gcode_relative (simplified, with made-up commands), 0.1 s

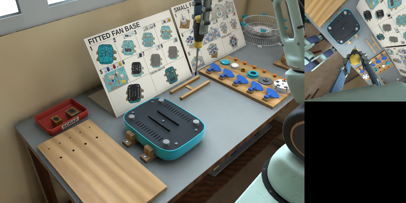R 473 -244 1129, -1 0 -100, 90 -43 -1, 31. Base. Camera -25 461 1469, 57 -57 -59, -71 -70 -1

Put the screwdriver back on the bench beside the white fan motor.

G91 G1 X9.3 Y-10.3 Z4.9 A-0.1 B0.2 C5.8 S22.1
